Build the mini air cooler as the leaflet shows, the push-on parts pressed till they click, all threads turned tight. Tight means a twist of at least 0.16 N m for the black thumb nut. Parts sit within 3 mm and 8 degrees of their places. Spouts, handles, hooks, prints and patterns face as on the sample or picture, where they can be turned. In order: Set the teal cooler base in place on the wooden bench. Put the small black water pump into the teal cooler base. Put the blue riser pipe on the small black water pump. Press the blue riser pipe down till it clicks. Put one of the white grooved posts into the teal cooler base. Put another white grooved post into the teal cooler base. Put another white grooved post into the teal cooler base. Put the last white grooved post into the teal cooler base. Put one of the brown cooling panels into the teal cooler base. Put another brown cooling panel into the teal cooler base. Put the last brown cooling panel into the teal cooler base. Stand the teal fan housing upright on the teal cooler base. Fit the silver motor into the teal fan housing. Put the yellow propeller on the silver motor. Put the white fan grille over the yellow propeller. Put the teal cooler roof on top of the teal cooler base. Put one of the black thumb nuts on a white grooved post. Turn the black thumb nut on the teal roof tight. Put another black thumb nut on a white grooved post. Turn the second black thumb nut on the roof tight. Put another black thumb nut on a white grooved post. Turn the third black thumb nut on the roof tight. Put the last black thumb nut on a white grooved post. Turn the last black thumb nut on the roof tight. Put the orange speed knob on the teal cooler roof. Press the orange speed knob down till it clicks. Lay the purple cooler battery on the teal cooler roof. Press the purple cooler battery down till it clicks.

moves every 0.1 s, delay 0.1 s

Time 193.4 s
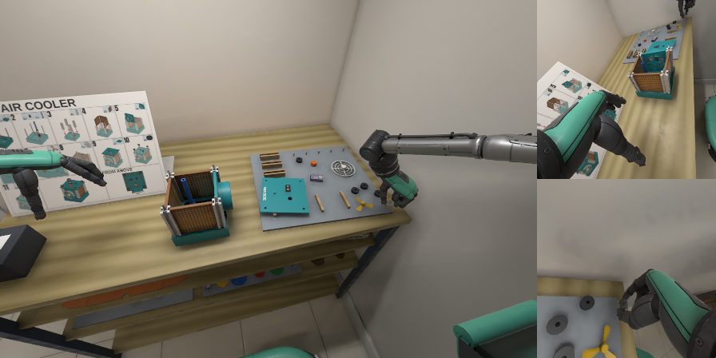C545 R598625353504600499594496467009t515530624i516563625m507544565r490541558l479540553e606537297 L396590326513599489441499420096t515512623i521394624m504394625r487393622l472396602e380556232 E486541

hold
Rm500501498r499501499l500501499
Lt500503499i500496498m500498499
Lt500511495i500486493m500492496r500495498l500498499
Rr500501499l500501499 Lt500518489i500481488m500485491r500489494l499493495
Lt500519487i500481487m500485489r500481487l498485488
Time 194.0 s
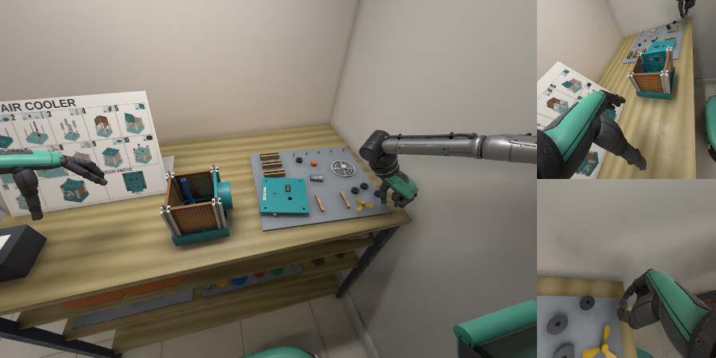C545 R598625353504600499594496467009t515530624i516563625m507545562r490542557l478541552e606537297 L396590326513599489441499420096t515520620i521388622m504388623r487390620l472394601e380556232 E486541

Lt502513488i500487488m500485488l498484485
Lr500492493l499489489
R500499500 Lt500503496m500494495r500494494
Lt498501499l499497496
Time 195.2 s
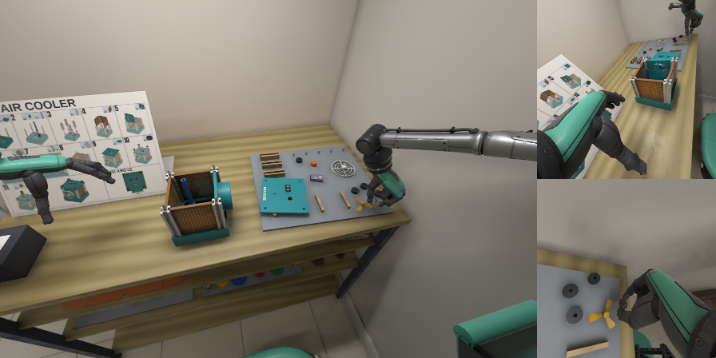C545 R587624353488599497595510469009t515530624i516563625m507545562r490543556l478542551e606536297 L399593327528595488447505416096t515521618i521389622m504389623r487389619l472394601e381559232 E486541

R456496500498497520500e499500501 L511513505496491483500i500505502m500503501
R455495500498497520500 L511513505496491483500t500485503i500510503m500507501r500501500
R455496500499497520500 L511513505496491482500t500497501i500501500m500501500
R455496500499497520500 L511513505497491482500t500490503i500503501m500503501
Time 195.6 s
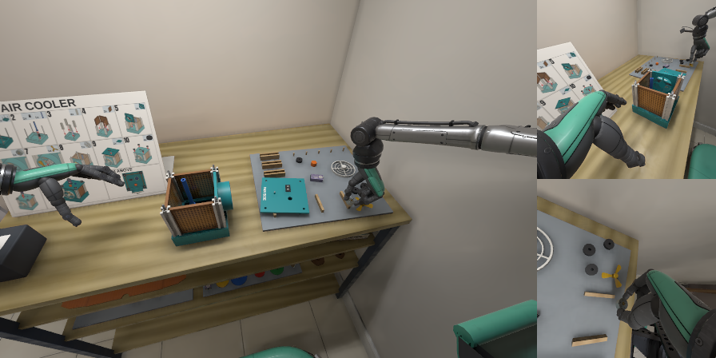C545 R565622353459591493589538473009t515530624i516563625m507545562r490543556l478542551e605536297 L405598329554583489461512409096t515509623i521399626m504395625r488392621l472395602e383564232 E486541

R456497499498497520500 L512513505497491483500t500505500i500494498m500497500
R456497500498497521500 L512513504496491483500
R456497500499497521500e494505505 L512513504496491482500
R455497500499497520500 L512513505496491482500
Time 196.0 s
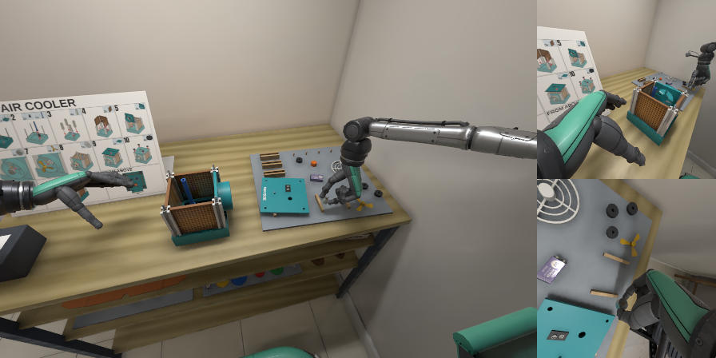C545 R546621353436576489576560475009t515530624i516563625m507545562r490543556l478542551e604538299 L411603332574567493477515404096t515512623i521396625m504393625r487392621l472395602e386570232 E486541

R455497500499497520500 L512514505497491483500
R455498500499497520500 L512514504497491483500
R455498500499497520500 L512514504496491483500
R455498500499497520500 L513513504496491482500
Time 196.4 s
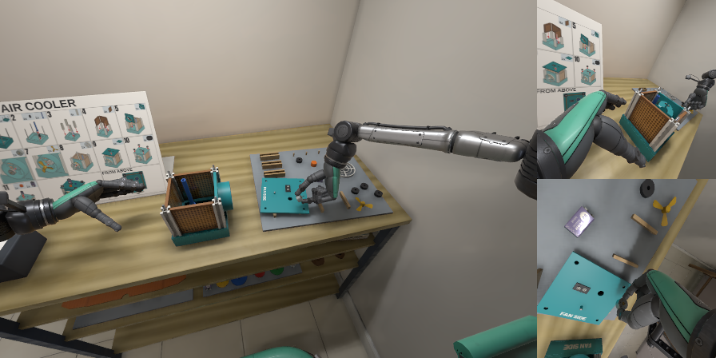C545 R530619353420559486560576477009t515530624i516563625m507545562r490543556l478542551e600542301 L416607334587550499491515402096t515513623i521396625m504392625r487392621l472395602e391577230 E486541

R454498500498497520500 L514514504497491482500
R454498500498497520500e483515508 L513514504497491482500e513516495
R454498500499497520500e481516508 L513514504496491483500e513515496
R453498499499498520500e480519507 L514513504496492483500
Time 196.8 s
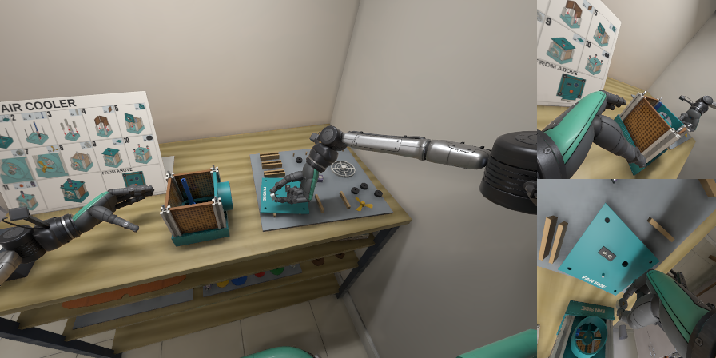C545 R508617352407531480536590476009t515530624i516563625m507545562r490543556l478542551e594548304 L422612336596524510508510401096t515513623i521396625m504392625r487392621l472395602e396584229 E486541

R454499498499498518500e478521506 L517513504497492484500
R458500498499498515500e477519506 L518510504497493487500
R463499498499498511500 L518507504498495490500
R473499497500499507500 L515504504499497494500e516512499
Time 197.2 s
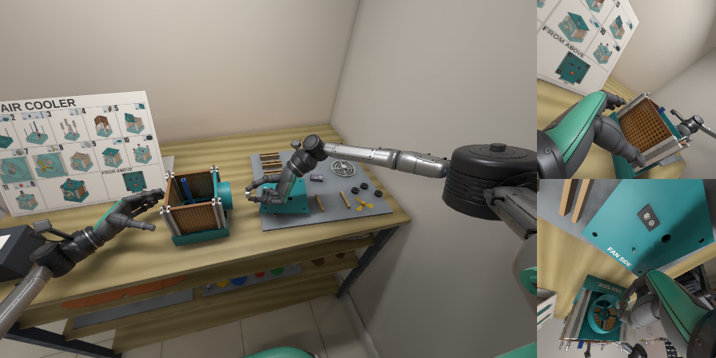C545 R490616352403509476515596476009t515530624i516563625m507545562r490543556l478542551e585555307 L428616338598505520520502402096t515513623i521396625m504392625r487392621l472395602e402591227 E486541

R483499497 L512502503500498497500e514510499
R493500498500501501500 L507500501500499499500e508505499
hold
hold
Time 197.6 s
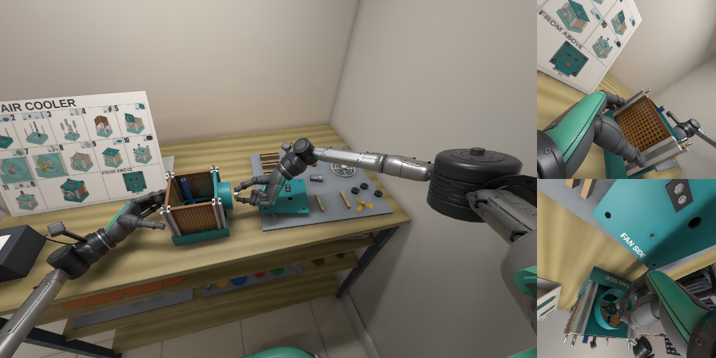C545 R484616351403504476510596476009t515530624i516563625m507545562r490543556l478542551e581558308 L433617339598501522522501402096t515513623i521396625m504392625r487392621l472395602e407595227 E486541

hold
R498500500 L500500500
R496499500500500501500 L501500500
R492499498 L503500501
R489500497500500501500 L504500501499500500500
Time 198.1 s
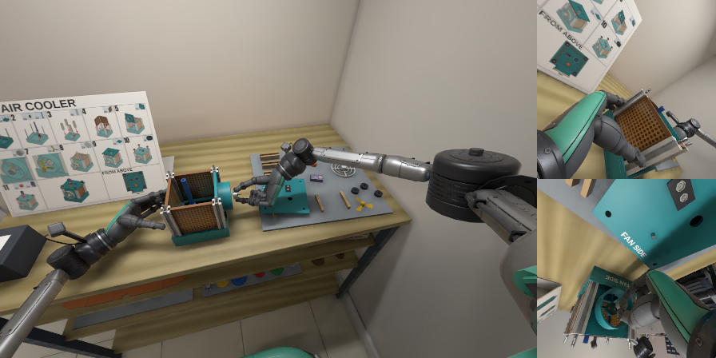C545 R483616351403504476510596476009t515530624i516563625m507545562r490543556l478542551e580558308 L433617339598501522522501402096t515513623i521396625m504392625r487392621l472395602e407595227 E486541

R486500496500500501500 L503500501
R486500497 L502500500
R488499497
R492499498
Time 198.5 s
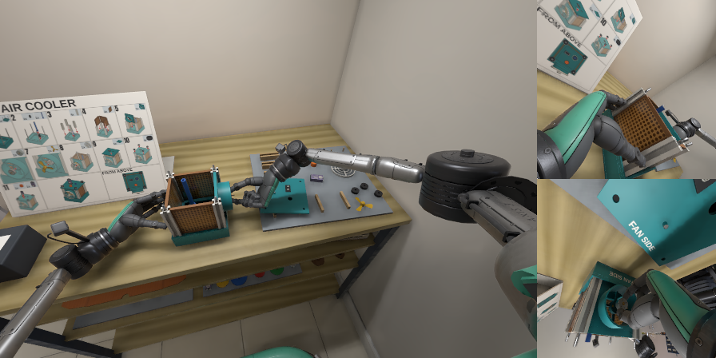C545 R479616350403503476509597476009t515530624i516563625m507545562r490543556l478542551e578559309 L434617340598501522522500402096t515513623i521396625m504392625r487392621l472395602e408595227 E486541

hold
hold
hold
R500500500
hold
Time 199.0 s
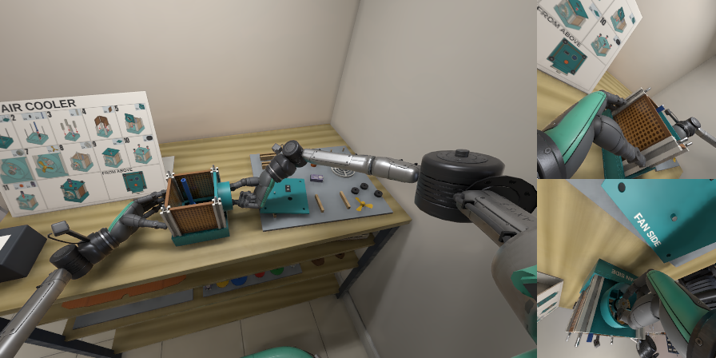C545 R476616349403503476509597476009t515530624i516563625m507545562r490543556l478542551e577559309 L434617340598501522522500402096t515513623i521396625m504392625r487392621l472395602e408595227 E486541

R498500499
R497500499
R496500499
R496500499
R496499499
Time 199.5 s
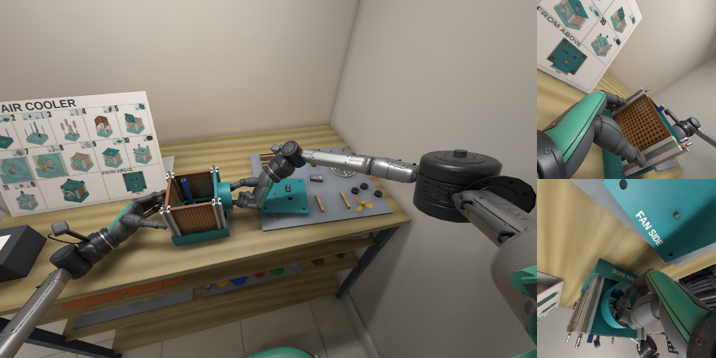C545 R475616349403503476509597476009t515530624i516563625m507545562r490543556l478542551e576560309 L434617340598501522522500402096t515513623i521396625m504392625r487392621l472395602e408595227 E486541

hold
hold
R500500500
hold
hold
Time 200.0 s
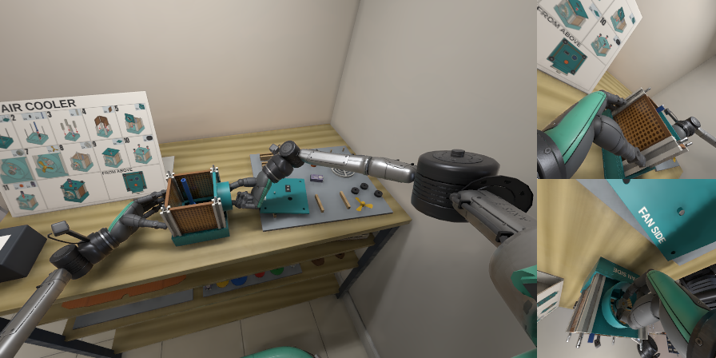C545 R474616349403503476509597475009t515530624i516563625m507545562r490543556l478542551e575560309 L434617340598501522522500402096t515513623i521396625m504392625r487392621l472395602e408595227 E486541

hold
Rt502515496i501487496m500500501r500500501
Rt503528489i504474489m500499502r500500502l501499501
Rt506541479i508461479r500500501
Rt506542477i508460476
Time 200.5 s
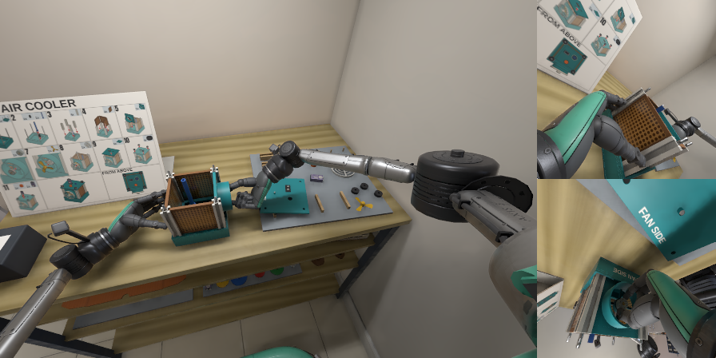C545 R474616349403503476508597476008t516531624i516563625m507545563r490542557l478542551e575560309 L434617340598501522522500402096t515513623i521396625m504392625r487392621l472395602e408595227 E486541

Rt506542477i506459476m500501499r500500499
Ri508459476r500501499l500500499
hold
Rt506541478
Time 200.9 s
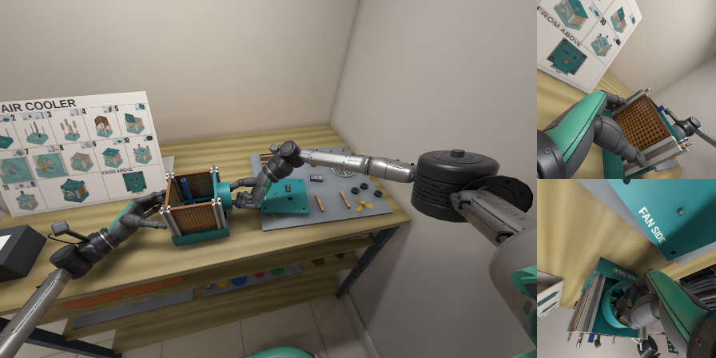C545 R474616349403502476508597476007t516532624i516563625m507545563r490543557l478541552e575560309 L434617340598501522522500402096t515513623i521396625m504392625r487392621l472395602e408595227 E486541

hold
hold
R497500499 L503500500
R495500498 L506500501
R491500497 L509500502
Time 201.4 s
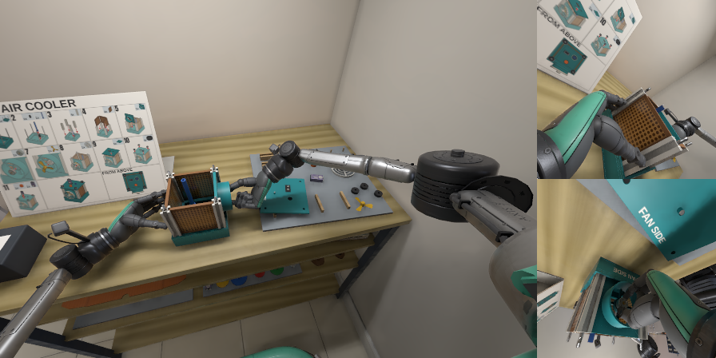C545 R474616349403503476508597476007t516532624i516563625m507545563r490543556l478541551e575560309 L434617340598501522522500402096t515513623i521396625m504392625r487392621l472395602e408595227 E486541

R487500496 L512499503
R485500496 L514500503i500497499
R484500496 L515500503
R484500495500499501500 Li501497498
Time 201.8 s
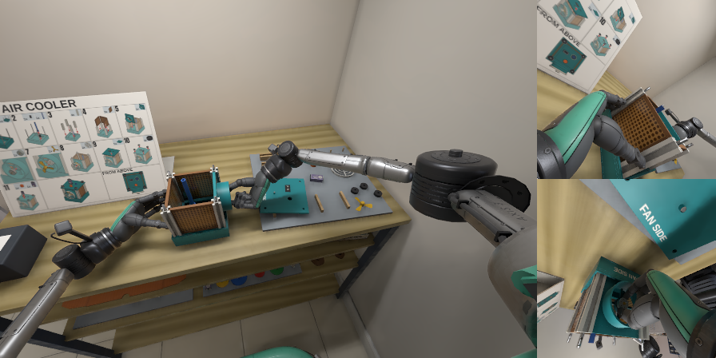C545 R473616349403503477509597476007t516531624i515562625m507545563r490543556l478541551e574560310 L435617340597501524524500403096t514515622i521395624m504394625r487392621l472395602e408595227 E486541

L516500502t501498500m500497500
Li501497498m500496500
L515500502501502499500t502497501i501496498
hold
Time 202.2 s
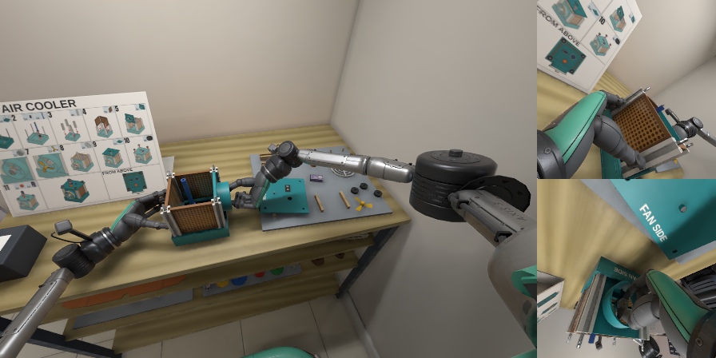C545 R473616349403503477509597476007t515531624i515562624m507545563r490543556l478541551e574560310 L435617341597502523523500403096t514516622i521394624m504394624r487392621l472395602e408595227 E486541

Li501496498m500495501
Lt502496501i501496497
R484500496t504536483i507465483m500500499r500500499l500501500 Li501495497
R485500496t503529488i505472488 L514500502i501494496
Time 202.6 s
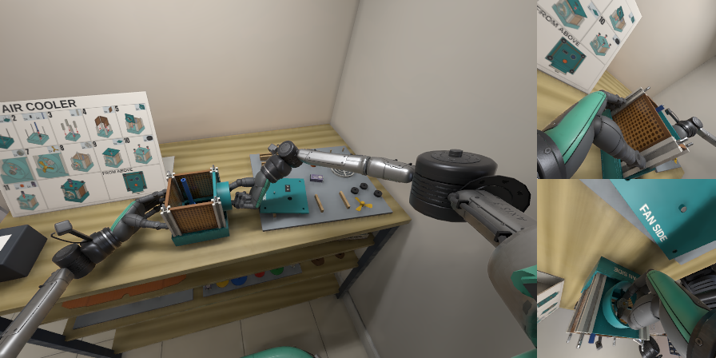C545 R473616349403503477509597476007t515531624i515562624m507545563r490543556l478541551e574560310 L435617340597502523523500403096t515515622i521393624m504394625r487392621l472395602e408595227 E486541

R488500496t502523492i504478492 L511500502t502496502i501493496m500495500
R491499497t502520494i503482494 L508500502i501493496m500495500
R495499498t501517495i502484495 L504499501i500498499
R498499499t501515496i502486496 L501499500i499501501
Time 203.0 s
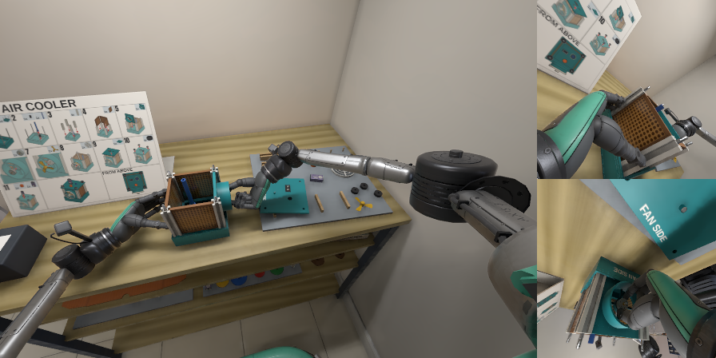C545 R473616349403503477509597476009t515530624i515562625m507545562r490543556l478542551e575560310 L435617340597501522522500403096t515513623i522390623m504393625r487392621l472395602e408595227 E486541

R500499500t501514496i502487496 L498499500i499502501
R501500500t501513497i502488497 L498499500
R501500500t501512497 L498499501t500501500m500496499
Ri502489497 Lt499502499
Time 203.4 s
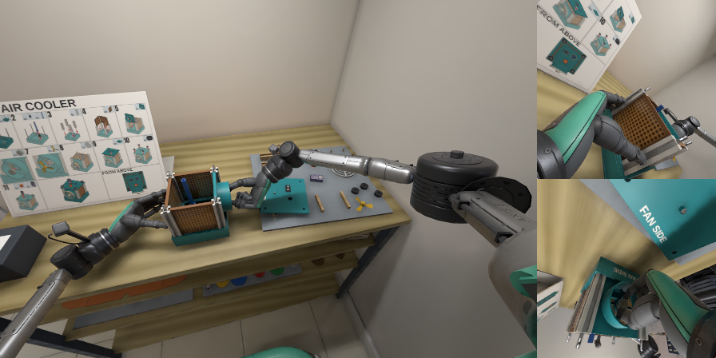C545 R474616349403503476508597476009t516529624i515562625m507545562r490543556l478542551e575560309 L434617339598501522522500402096t516511623i521392623m504391625r487392621l472395602e408595227 E486541

Rt500511497i501490497 Lt499502499m500497499
L500500500
Rm500500501 Lm500497499
Rt500508498i501492498 Lm500498498
Rt500503499i500497499m499500500
Rt500499500i500501500m500500499
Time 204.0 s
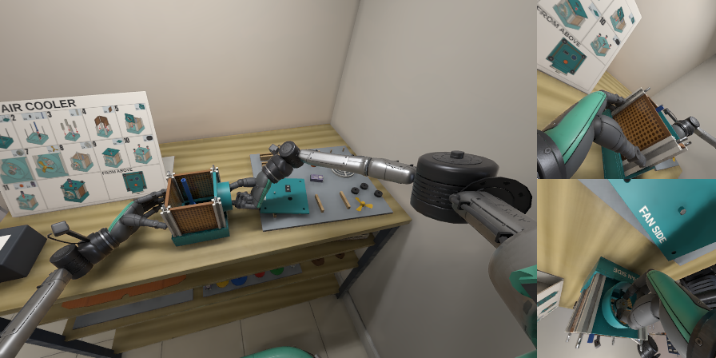C545 R474616349403503476508597476009t516529624i515563625m507545563r490543556l478542551e575560309 L434617340598501521521500402096t515513622i521393624m504391624r487392621l472395602e408595227 E486541

Rt500499500i500501500 Lm500502501
Rt500498500i500502500
Rt500498500i500502500
Lm500501500
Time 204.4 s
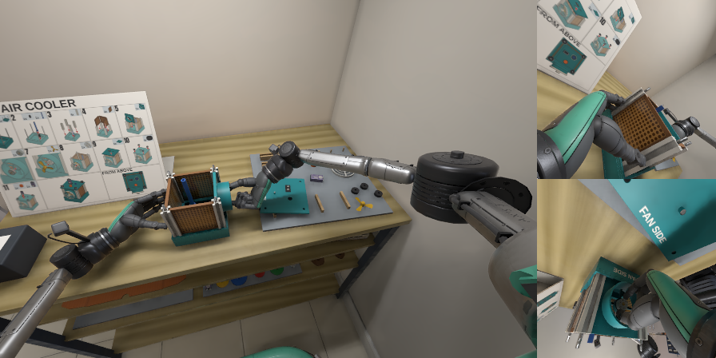C545 R474616349403503476508597476013t515527624i515565626m507545562r490543556l478542551e575560309 L434617340598501521521501402096t515513623i521393624m504391624r487392621l472395602e408595227 E486541

Lm500501500
R501499500
Rt500499500
R502499501
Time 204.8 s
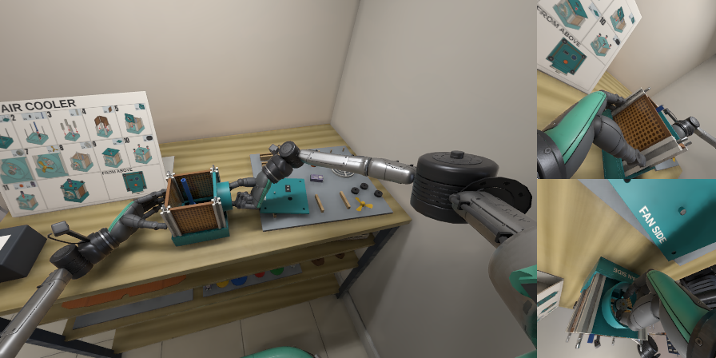C545 R474616349403502476508597476014t515526624i515566626m507545562r490543556l478542551e575560309 L434617340598501521521501402096t515513622i521393624m504392624r487392621l472395602e408595227 E486541

R504499501t500498500
R508500502
R510500502
R511500502t501500500e506496500
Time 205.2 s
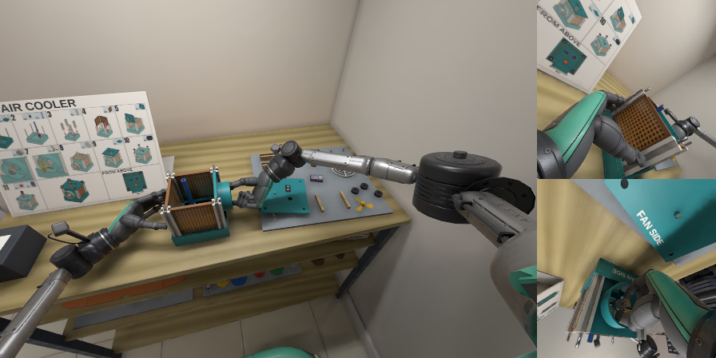C545 R475616349403503476508597476015t515525624i515566626m507545562r490543556l478542551e576560309 L434617340598501521521500402096t515513622i521393624m504392624r487392621l472395602e408595227 E486541

R510499502t500502500i500501500m500499505r500499502l500500502
R508500502m500498507r500498506l501498505
Rm500498508r500498504l501497506
R501500500m500500503r500497504l500499503
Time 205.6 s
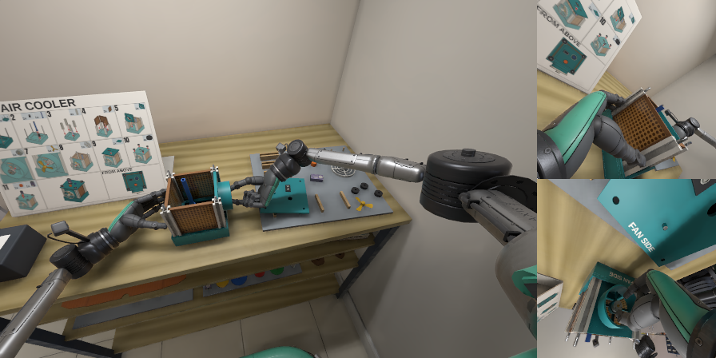C545 R479616350403502476508597476014t516526624i515567626m507544566r490542558l478541553e579559309 L434617339598501521521500402096t515513622i521393624m504392624r487392621l472395602e408595227 E486541

Rm500500502r500498504l500500502
Rm499500502l501500502
Rm499499503l501500502
R502499501m500500502r500501502
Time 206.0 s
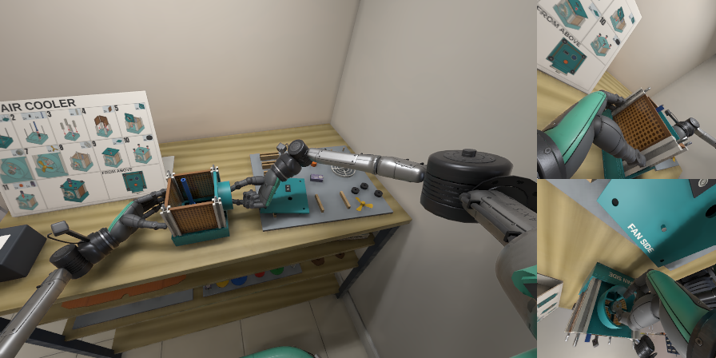C545 R480616350403502476508597476013t516527624i515567626m507543570r490539564l478540557e579559309 L434617339598501521521500402096t515513622i521393624m504392624r487392621l472395602e408595227 E486541

R504500502m500500502l500500501
R507500505501499498500i500499500m500501502
R508500510502499494500l500499501
R507500516504498490500
